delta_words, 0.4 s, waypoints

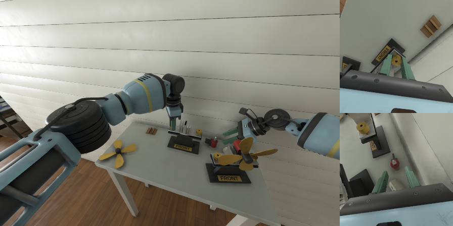R 271 407 388, -60 74 29, 42 -1 91, 46. L 13 359 425, 1 100 0, -20 0 98, 25. Base. Head 4 34. Camera 1279, 0 56 83, 100 0 0

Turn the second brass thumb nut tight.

R right 0 L right 1 down 1 tipaway 1 cw 53 close 12 B500500500 E501500
